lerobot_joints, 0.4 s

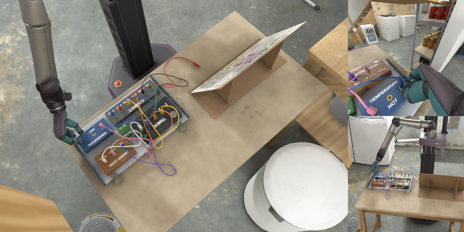R joints 80 82 10 70 92 30 -94, 377 -520 42, 48 30 -82, 51 -86 -1, 0, tips 15 36 124, 16 58 125, 6 44 74, -10 40 66, -21 40 59. Torso joints 862. Base. Camera 929 -434 1149, -33 21 -92, 63 77 -5
{"j1.pos": 79.6, "j2.pos": 82.5, "j3.pos": 10.0, "j4.pos": 70.1, "j5.pos": 91.8, "j6.pos": 30.0, "j7.pos": -93.7, "grip.pos": 0, "thumb_x.pos": 15.4, "thumb_y.pos": 36.4, "thumb_z.pos": 123.6, "index_x.pos": 15.8, "index_y.pos": 58.4, "index_z.pos": 125.1, "middle_x.pos": 6.0, "middle_y.pos": 43.8, "middle_z.pos": 73.8, "ring_x.pos": -10.1, "ring_y.pos": 40.2, "ring_z.pos": 65.7, "little_x.pos": -21.1, "little_y.pos": 39.6, "little_z.pos": 58.8, "t1.pos": 862.2, "forward.pos": 0.0, "left.pos": 0.0, "turn_left.pos": 0.0}

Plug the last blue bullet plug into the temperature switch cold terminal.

{"j1.pos": 79.5, "j2.pos": 82.6, "j3.pos": 10.1, "j4.pos": 70.0, "j5.pos": 91.8, "j6.pos": 30.0, "j7.pos": -93.7, "grip.pos": 15, "thumb_x.pos": 15.1, "thumb_y.pos": 25.3, "thumb_z.pos": 124.3, "index_x.pos": 14.6, "index_y.pos": 67.0, "index_z.pos": 125.0, "middle_x.pos": 5.9, "middle_y.pos": 43.9, "middle_z.pos": 74.1, "ring_x.pos": -10.1, "ring_y.pos": 40.6, "ring_z.pos": 66.2, "little_x.pos": -21.1, "little_y.pos": 38.6, "little_z.pos": 59.8, "t1.pos": 862.1, "forward.pos": -0.1, "left.pos": -0.1, "turn_left.pos": 0.0}
